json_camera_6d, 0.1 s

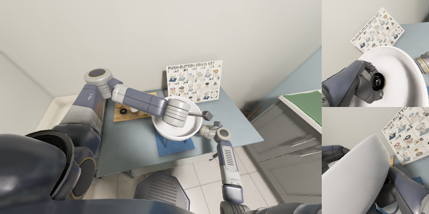R 79 100 590, -97 25 -2, -21 -77 60, 14, tips 15 28 124, 15 67 125, 7 46 63, -10 43 56, -22 42 51. L 74 56 531, 1 62 79, -13 78 -61, 49, tips 16 -17 124, 24 -81 125, 6 -80 125, -9 -40 63, -21 -39 57. Base. Head 13 52. Camera 664, 0 -62 -79
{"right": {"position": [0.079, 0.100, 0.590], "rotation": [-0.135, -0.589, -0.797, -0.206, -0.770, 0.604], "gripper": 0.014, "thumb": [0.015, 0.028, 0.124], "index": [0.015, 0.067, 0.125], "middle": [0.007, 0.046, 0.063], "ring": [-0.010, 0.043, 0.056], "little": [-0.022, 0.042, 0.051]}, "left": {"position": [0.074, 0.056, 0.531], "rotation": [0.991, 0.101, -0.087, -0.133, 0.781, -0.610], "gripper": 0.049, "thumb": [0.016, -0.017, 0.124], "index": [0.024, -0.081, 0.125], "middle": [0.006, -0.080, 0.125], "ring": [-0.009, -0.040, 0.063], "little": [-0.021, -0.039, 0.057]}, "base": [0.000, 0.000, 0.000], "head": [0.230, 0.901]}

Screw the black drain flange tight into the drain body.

{"right": {"position": [0.079, 0.100, 0.590], "rotation": [-0.137, -0.589, -0.796, -0.206, -0.769, 0.605], "gripper": 0.000, "thumb": [0.019, 0.065, 0.108], "index": [0.022, 0.031, 0.108], "middle": [0.007, 0.045, 0.063], "ring": [-0.010, 0.043, 0.056], "little": [-0.021, 0.042, 0.051]}, "left": {"position": [0.073, 0.056, 0.531], "rotation": [0.970, 0.192, -0.146, -0.241, 0.763, -0.600], "gripper": 0.034, "thumb": [0.017, -0.038, 0.120], "index": [0.022, -0.068, 0.124], "middle": [0.006, -0.068, 0.122], "ring": [-0.009, -0.040, 0.060], "little": [-0.020, -0.040, 0.055]}, "base": [0.000, 0.000, 0.000], "head": [0.230, 0.901]}
